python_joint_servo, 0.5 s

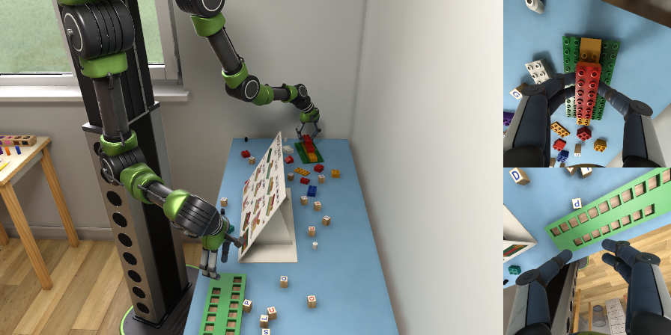R joints 23 -12 110 39 -111 77, 358 -265 907, 0 0 -100, 0 -100 0, 43, tips 0 -31 145, 12 30 147, -12 30 147. L joints 70 20 55 29 -48 127, 299 707 801, -5 -2 -100, 85 52 -5, 25, tips 0 21 144, 12 -21 146, -12 -21 147. Torso joints 752. Base. Camera 783 -926 1693, -37 77 -53, 91 41 -3
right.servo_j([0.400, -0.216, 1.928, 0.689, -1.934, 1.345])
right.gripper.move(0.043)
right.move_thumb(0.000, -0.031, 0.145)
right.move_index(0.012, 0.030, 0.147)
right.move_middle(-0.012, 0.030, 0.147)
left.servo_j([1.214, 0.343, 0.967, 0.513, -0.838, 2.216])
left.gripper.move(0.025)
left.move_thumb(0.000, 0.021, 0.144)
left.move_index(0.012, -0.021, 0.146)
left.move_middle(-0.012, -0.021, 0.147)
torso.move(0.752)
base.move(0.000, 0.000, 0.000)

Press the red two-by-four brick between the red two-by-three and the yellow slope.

right.gripper.move(0.044)
right.move_thumb(0.000, -0.031, 0.146)
left.servo_j([1.212, 0.358, 0.905, 0.534, -0.795, 2.185])
left.gripper.move(0.010)
left.move_thumb(0.000, -0.009, 0.130)
left.move_index(0.012, 0.006, 0.134)
left.move_middle(-0.012, 0.007, 0.135)
